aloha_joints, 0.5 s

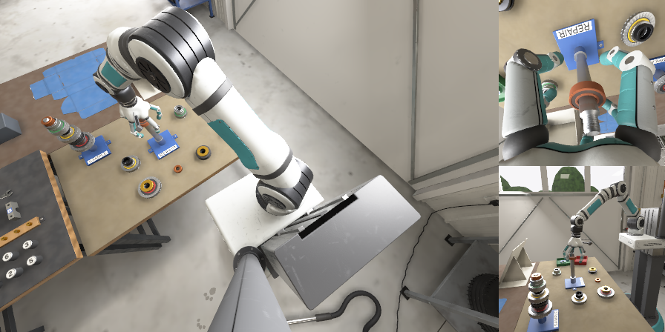R joints -26 38 88 0 46 0, 627 282 990, 12 6 -99, 89 44 14, 95, tips 0 -56 146, 53 -17 147, 12 55 143, -11 53 143, -53 -17 146. Torso joints 724. Base. Camera -8 158 1645, 32 -21 -92, -53 -85 0
[-0.460, 0.655, 1.544, 0.002, 0.802, 0.000, 0.60, 0.000, -0.056, 0.146, 0.053, -0.017, 0.147, 0.012, 0.055, 0.143, -0.011, 0.053, 0.143, -0.053, -0.017, 0.146, 0.724, 0.000, 0.000, 0.000]

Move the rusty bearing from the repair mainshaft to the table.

[-0.459, 0.752, 1.320, 0.003, 1.061, -0.001, 0.49, 0.000, -0.048, 0.146, 0.046, -0.015, 0.146, 0.027, 0.037, 0.147, -0.026, 0.037, 0.146, -0.046, -0.015, 0.146, 0.723, 0.000, 0.000, 0.000]
